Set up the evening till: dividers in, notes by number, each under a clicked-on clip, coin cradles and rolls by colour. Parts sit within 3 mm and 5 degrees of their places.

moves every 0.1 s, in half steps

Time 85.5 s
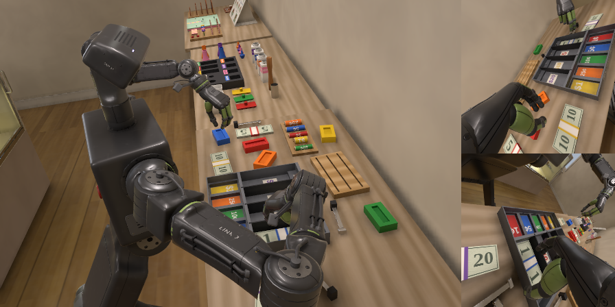C532 R513687448512599511434500576078t515500624i524593626m506593625r490540566l479539559e509631354 L470667565500600500413500549016t515469624i524437625m506437625r490459566l479461560e376618580

R480506473494464506500
R480504473493464505500
R480504473493464505500
R477506472493464505500
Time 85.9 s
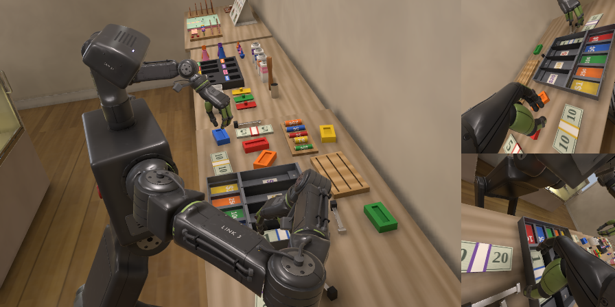C532 R509688443506599509416500555078t515500624i524593626m506593625r490540566l479539559e510632356 L470667565500600500413500549016t515469624i524437625m506437625r490459566l479461560e376617580

R477506472492464503500
R478504474492466503500
R478504474492466503500
R480506473492464503500
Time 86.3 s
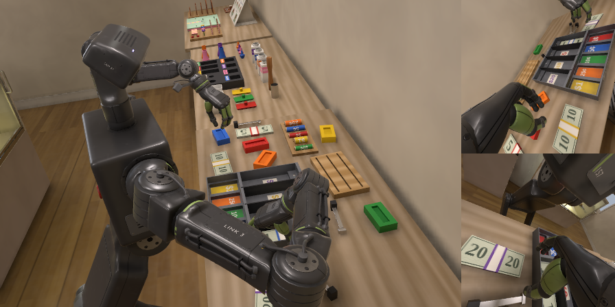C532 R503690436501600505404500528078t515500624i524593626m506593625r490540566l479539559e512633358 L470667565500600500413500549016t515469624i524437625m506437625r490459566l479461560e376617580

R480506475494466502500e511496513
R481504477494470500500
R485502482494478500500
R490500489496486501500
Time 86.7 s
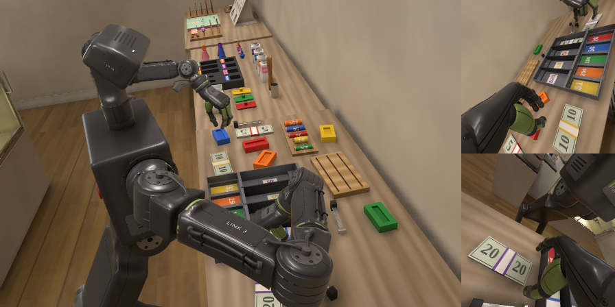C532 R500691432500600501400500508078t515500624i524593626m506593625r490540566l479539559e514633361 L470667565500600500413500549016t515469624i524437625m506437625r490459566l479461560e376618580

R494500494
R497500497500498500500
hold
hold
R499510498
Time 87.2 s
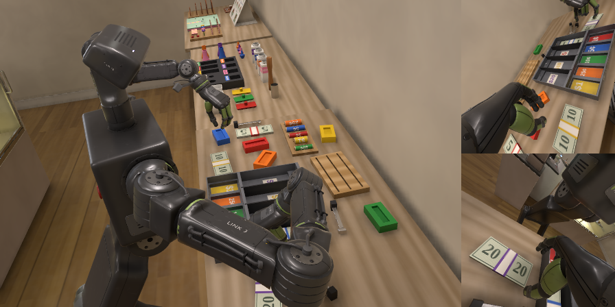C532 R500691432500600500400500506078t515500624i524593626m506593625r490540566l479539559e514633361 L470667565500600500413500549016t515469624i524437625m506437625r490459566l479461560e376618580

R499526498
R497544497499500498500
R497558497
R499556498
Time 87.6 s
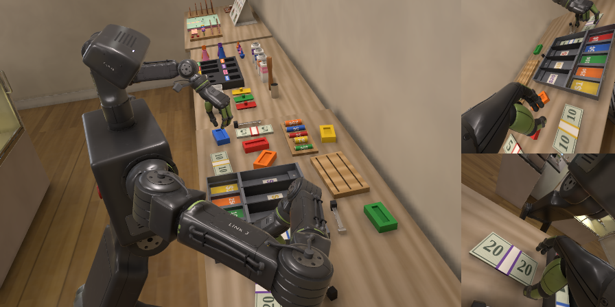C532 R500700431501600500400501506078t515500624i524593626m506593625r490540566l479539559e514637362 L470667565500600500413500549016t515469624i524437625m506437625r490459566l479461560e376618580

R499548498500500500500
R499536496
R497524499
R497512499
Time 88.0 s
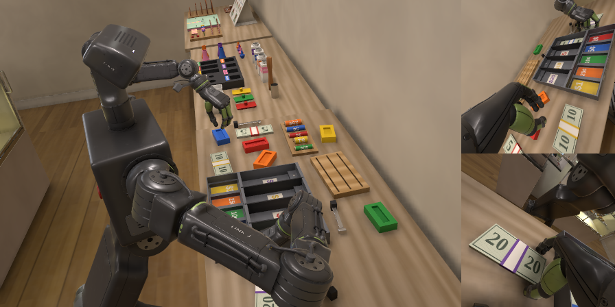C532 R500708431500600500400500506078t515500624i524593626m507593624r490540566l479539559e514640363 L470667565500600500413500549016t515469624i524437625m506437625r490459566l479461560e376618580

Rt500506501i500496500m500494501
Rt500506500
R501506497t500506500i500496500
Ri500496500m499494501
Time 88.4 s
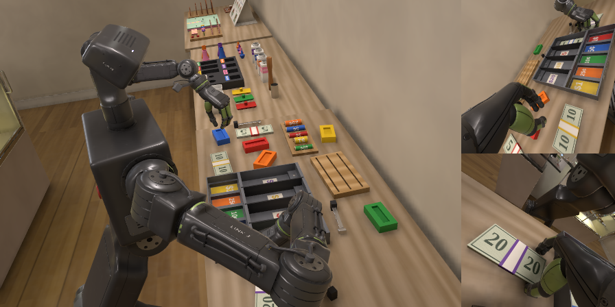C532 R499708432499600500400499506072t515504624i524591625m507591625r490540566l479539559e514640363 L470667565500600500413500549016t515469624i524437625m506437625r490459566l479461560e376618580

Rt500505500i500495500
Rt500505500
Rt500505500i500495500m499499500
Rt500505500i500495500
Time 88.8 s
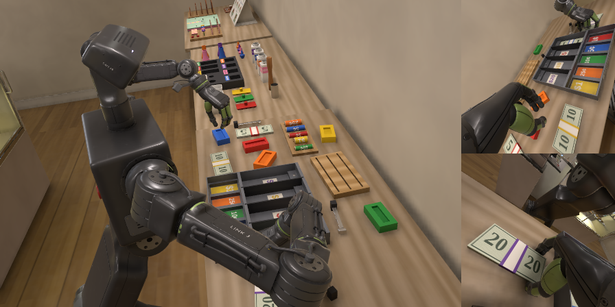C532 R499708431499600500400499506067t515507624i524587625m507591625r490540566l479539559e514640363 L470666565500600500413500549016t515469624i524437625m506437625r490459566l479461560e376618580

Rt500505500
Rt500505500
Rt500501500m500499501
Rt501518499i499491500m500491500r500500499l500501499
Rt503537493i498481499m499481498r500500497l501501498
Rt505550484i498473496m499473495l501501497
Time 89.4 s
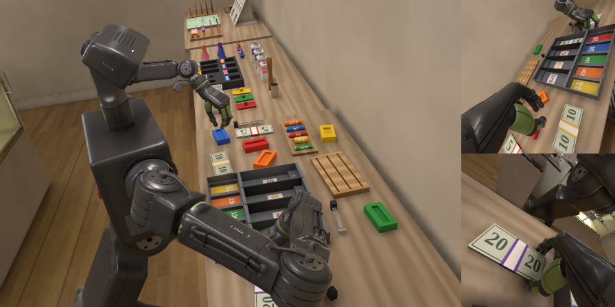C532 R499708432500600500400500506061t515512624i524587625m506588625r490540564l479540558e514640363 L470666565500600500413500549016t515469624i524437625m506437625r490459566l479461560e376618580

Rt505548485i498472496m499477496r500500497
Rt505549484i498469495m499475495r500500497l500500498
Rr500500497l500500498
Rt505548483r500500497l500500498
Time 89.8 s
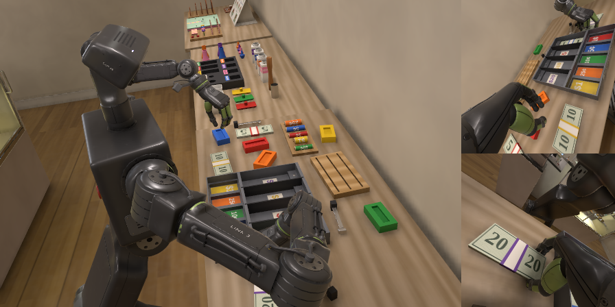C532 R499708432500600500400500506059t515513625i524587625m506587625r490540560l479540555e514640363 L470666565500600500413500549016t515469624i524437625m506437625r490459566l479461560e376618580

hold
R503504497r500501497l500501498
R501494497
R501480497
R501458497i497470495r499501498l500501498
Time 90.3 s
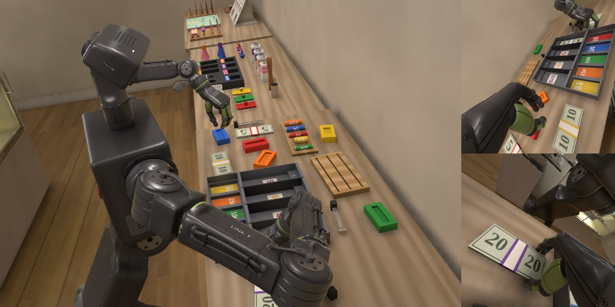C532 R500707431500600500400500506059t515512625i524586625m506587625r490541558l478541553e514640363 L470667565500600500413500549016t515469624i524437625m506437625r490459566l479461560e376618580

R499440498e502470495
R497428499
R498426501r500502499
R497442499
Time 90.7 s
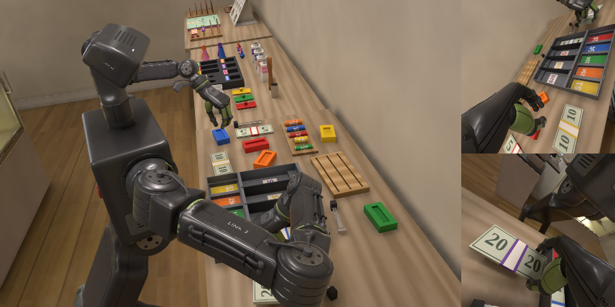C532 R500693431501600500400501506059t515512625i524586625m506587625r490542556l478542551e514634361 L470667565500600500413500549016t515469624i524437625m506437625r490459566l479461560e376617580

R499462498
R499480498
hold
hold
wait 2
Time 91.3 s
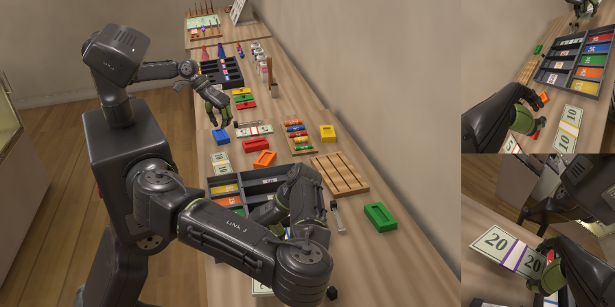C532 R500688431501600500400501506059t515512625i524586625m506587625r490543556l478542551e514632361 L470667565500600500413500549016t515469624i524437625m506437625r490459566l479461560e376617580

R500496511500504500500
R503496527502512499500
R508494546506520500500
R511492562508526499500
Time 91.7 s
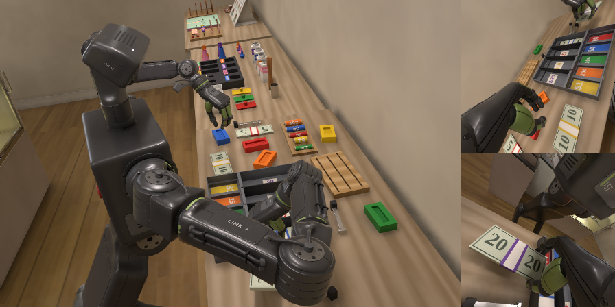C532 R501687437501600502401500514059t515512625i524586625m506587625r490543556l478542551e516633363 L470666565500600500413500549016t515469624i524437625m506437625r490459566l479461560e376617580

R512492574508532497500e520500533
R512492581508536497500
R512492581509536497500
R513490583509536495500t504549483m500476495
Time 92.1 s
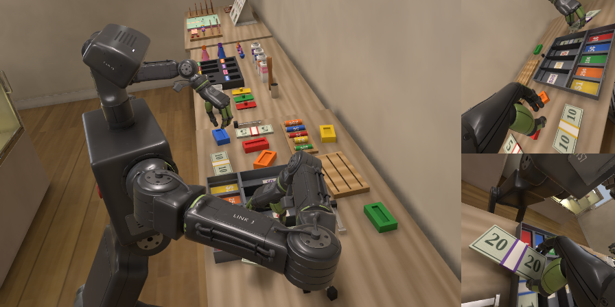C532 R503686453503600506407500535059t515512625i524586625m506587625r490543556l478542551e520634371 L470667565500600500413500549016t515469624i524437625m506437625r490459566l479461560e376617580

R513490583509534495500
R513490583511534494500e518498545
R513490583511536494500e517494543
R512490581508536493500
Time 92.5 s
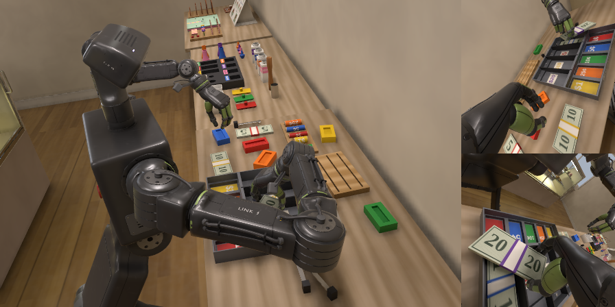C532 R506685471508599511419501559059t514512625i524586625m506587625r490543556l478542551e524634381 L470667565500600500413500549016t515469624i524437625m506437625r490459566l479461560e376617580

R512492581506536494500
R513490583508536493500
R513490583508536493500
R513490583507536491500
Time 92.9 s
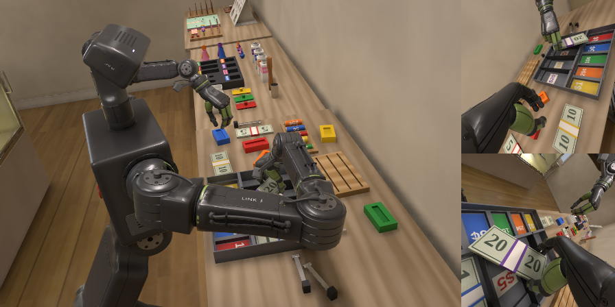C532 R510683492517598512441500580059t514512625i524586625m506587625r490543556l478542551e527633394 L470667565500600500413500549016t515469624i524437625m506437625r490459566l479461560e376618580

R513490583506534492500
R513490583506534492500
R513490583505536490500
R513490583505536490500e495494587
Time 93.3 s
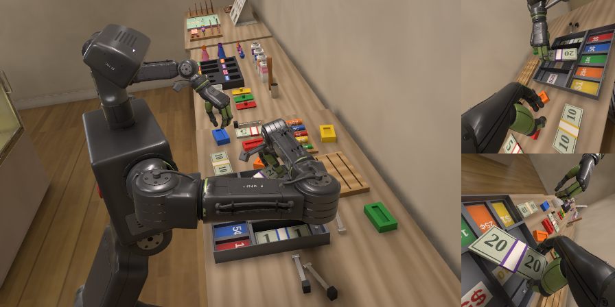C532 R512682508524597510460500592059t514512625i524586625m506587625r490543556l478542551e528632410 L470667565500600500413500549016t515469624i524437625m506437625r490459566l479461560e376618580

R511490577503534490500e490490586
R510492569503530490500
R508494552502524493500
R505494532501516496500
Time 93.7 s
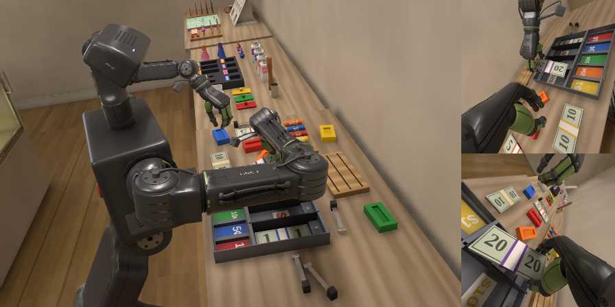C532 R515680526532595504485501599059t514512625i524586625m506587625r490543556l478542551e526631427 L470667565500600500413500549016t515469624i524437625m506437625r490459566l479461560e376617580

R503496514
R503496501501502497500
hold
R499498496
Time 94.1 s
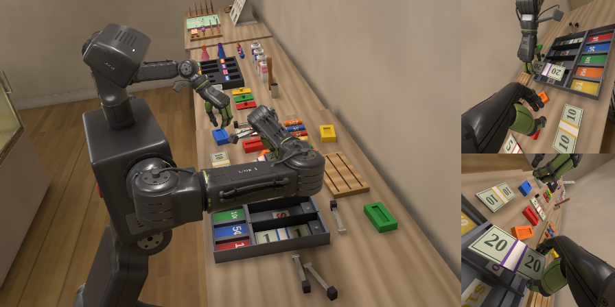C532 R516680528534594503489500599059t514512625i524586625m506587625r490543556l478542551e525631429 L470667565500600500413500549016t515469624i524437625m506437625r490459566l479461560e376617580

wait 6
R499496496
hold
R499496496
hold
R499498496
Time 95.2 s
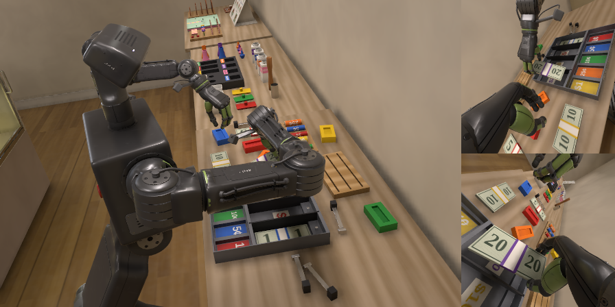C532 R516680528534594503488501599059t514512625i524586625m506587625r490543556l478542551e525631429 L470667565500600500413500549016t515469624i524437625m506437625r490459566l479461560e376617580

R499500496
R499510496501502504500
R498520494500504506500t506549483
R500534494501506508500
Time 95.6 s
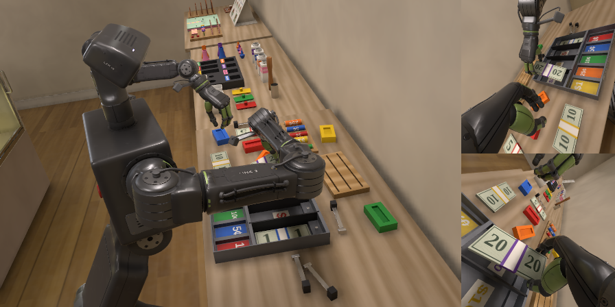C532 R516682528532595503490500599059t514512625i524586625m506587625r490543556l478542551e525633429 L470667565500600500413500549016t515469624i524437625m506437625r490459566l479461560e376617580

R500542494501506508500
R498546494
R499542496
R497534499
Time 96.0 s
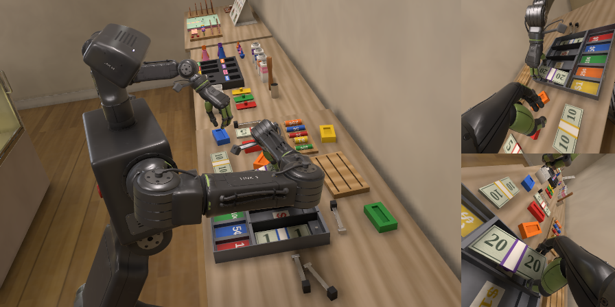C532 R516693527528596502493500600059t514512625i524586625m506587625r490543556l478542551e524639428 L470667565500600500413500549016t515469624i524437625m506437625r490459566l479461560e376617580

R497522499t504538490i498477497m500481497
R499508498t501514499i499492500m500493500
R499502496t500499500i500501500m500501500
R499498496t500497500i500503500m500503500
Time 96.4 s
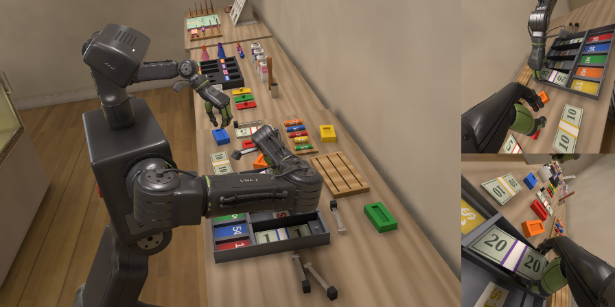C532 R515696527529596503493500600062t514510625i524587625m506587625r490543556l478542551e523641428 L470667565500600500413500549016t515469624i524437625m506437625r490459566l479461560e376617580

Rt500496499i500505500m500505500
Rt500485499i500512500m500513500r500498504l500498504
Rt501488499i500509500m500509500l500499503
Rt501494500i500502500m500502500r500498507l501498506
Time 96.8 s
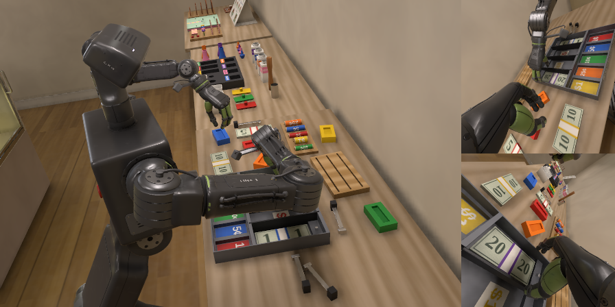C532 R515696527528596503493500600085t514499624i524598626m506599625r490541559l478540554e523641428 L470667565500600500413500549016t515469624i524437625m506437625r490459566l479461560e376617580

Rt501502500i500494500m500494500
Rr500500504l500500503
Rr500500502l500500502
Rt500501500r500500502l500500502
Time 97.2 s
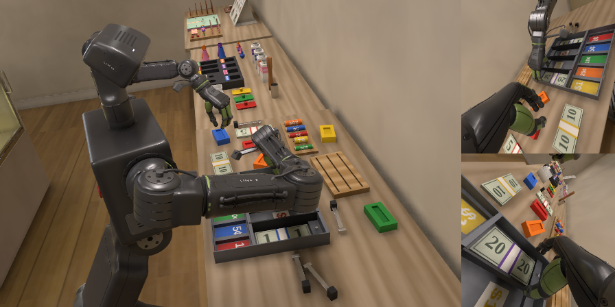C532 R515696527528596503493500600077t515501624i524592626m506593625r490541565l478539559e523641428 L470667565500600500413500549016t515469624i524437625m506437625r490459566l479461560e376617580

Rr500500502
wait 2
R499482498 L501500502500494500500t500513500i500488500m500487500
R499462498e505476502 L501502508500488500500t500525500i500476500m500475500
R500440494e509460501 L504506518500480500500t500529500i500472500m500472500
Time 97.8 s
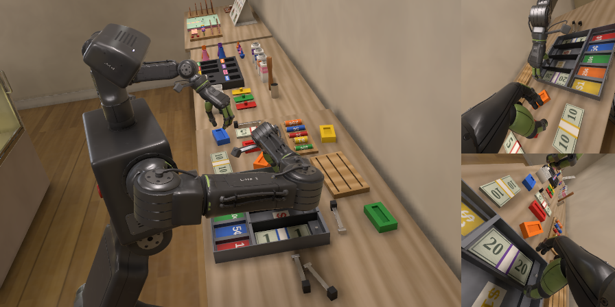C532 R515692527528596503493499600077t515501624i524592626m506593625r490541566l478539559e524639428 L470667566500600500411500546038t515479624i524426625m506426626r490459566l479461560e375617580

R500426483500502500500 L506508523500472500500i500480500
R506434451501506504500 L508510527500466500500
R511452418500508506500 L506512530502462499500
R514472397498508507500 L508512529502462499500m500499500
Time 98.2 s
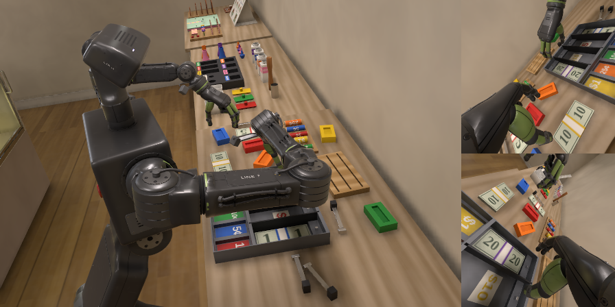C532 R517680518527596502496499600077t515501624i524592626m506593625r490541566l478539559e527632419 L472670572500600500403500523078t515500624i524407625m506407625r490459566l479461560e374616579

R516480390499508509500 L508510529502464499500
R516486390501510508500e502488393 L510510533500464500500
R514486391501510508500 L508512533500462500500
R514486391499510509500 L507514531500462500500
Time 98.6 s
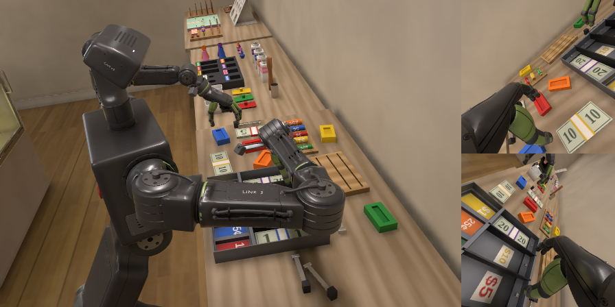C532 R520676494521598501503499600077t515501624i524592626m506593625r490541566l478539559e528630395 L474673580500600500400500495078t515500624i524407625m506407626r490459566l479461560e375617579

R514486391499508509500 L507512531502464499500
R515488388498508507500 L509512531503464501500
R515486388498510507500 L509512531501462502500
R516486390499510509500 L509512531500462500500
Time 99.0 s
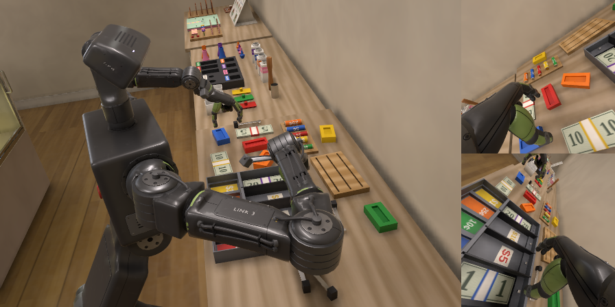C532 R523674474517599499509499600077t515501624i524592626m506593625r490541566l478539559e521628371 L476676586500600500404500471078t515500624i524407625m506407626r490459566l479461560e377618581

R516486390501510508500e437478395 L507512531500462500500
R514486391501510508500 L507512531500464500500
R514486391501508508500 L507512531502464499500
R514488391501508508500 L507512531502462499500
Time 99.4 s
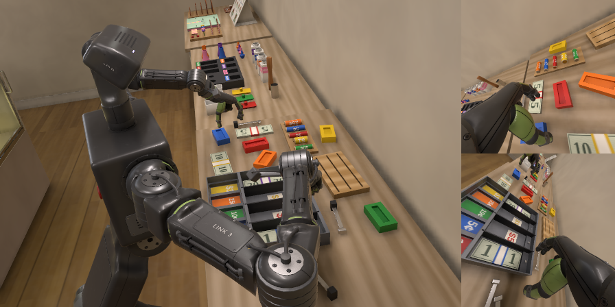C532 R527671447510600499517499599077t515501624i524592626m506593625r490541566l478539559e505624349 L478679595500600500418500443078t515500624i524407625m506407626r490459566l479461560e382621582

R516486390501510508500 L509512531500462500500
R516486390501510508500 L510512533501464502500
R515486393500508506500 L509512531501464502500
R514488397500508506500 L507512531500462500500
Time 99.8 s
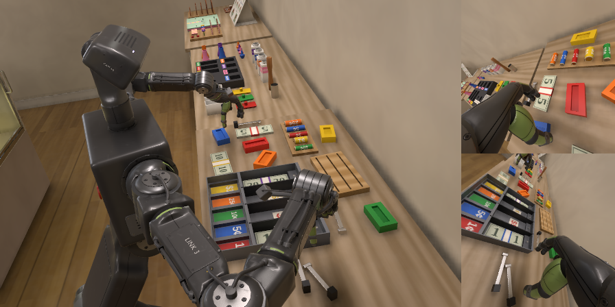C532 R531668424504600500524499597077t515501624i524592626m506593625r490541566l478539559e486622335 L480682602499600500437499422078t515500624i524407625m506407626r490459566l479461560e388626584

R511488407500508506500 L508514533502462499500
R509490429500506506500 L508514533502464499500
R507494453499504504500 L508514533501464502500
R503498478 L508512533501464502500e540514505
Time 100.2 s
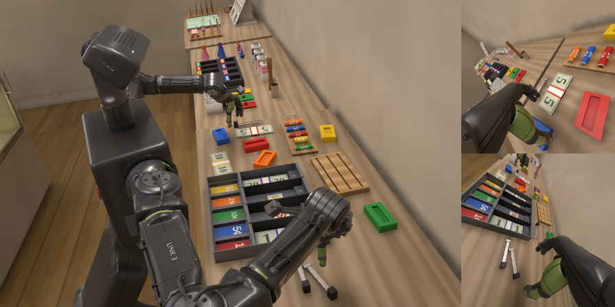C532 R533666408500600501528499596077t515501624i524592626m506593625r490541566l478539559e476620331 L482685609500600500462500408078t515500624i524407625m506407626r490459566l479461560e396631586

L510512533500464500500
L508512533500462500500
R498498501 L507514531500462500500
L507512531502466499500
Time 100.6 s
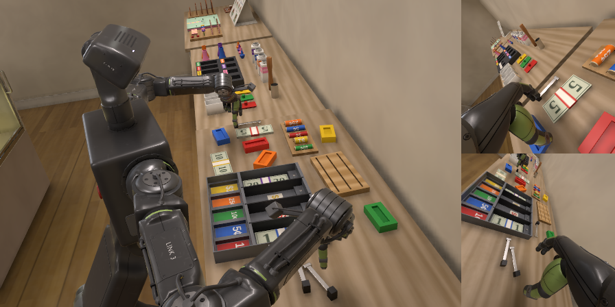C532 R533666408500600500528500596077t515501624i524592626m506593625r490541566l478539559e475620331 L484689617500600499489499401078t515500624i524407625m506407626r490459566l479461560e404634586

L506510528503470501500
L503506520501476502500
L502502512500484500500
L500500506
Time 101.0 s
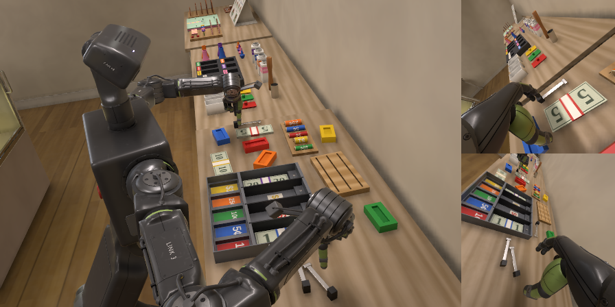C532 R533666408500600500528500596077t515501624i524592626m506593625r490541566l478539559e475620331 L485691621499600499508500400078t515500624i524407625m506407626r490459566l479461560e411637586

L499498503502498499500
hold
L497498499500500500500
hold
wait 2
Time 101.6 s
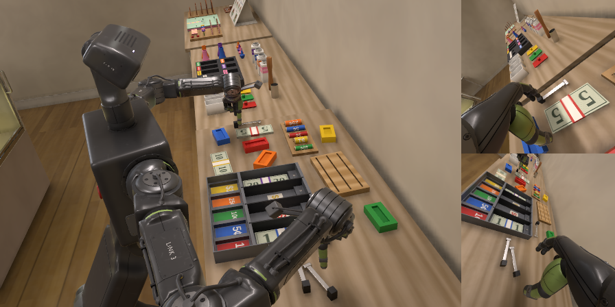C532 R533666408500600500528500596077t515501624i524592626m506593625r490541566l478539559e475620331 L485691622499600500509500400078t515500624i524407625m506407626r490459566l479461560e411637586

R498500501 L498498501
hold
hold
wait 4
L501512497
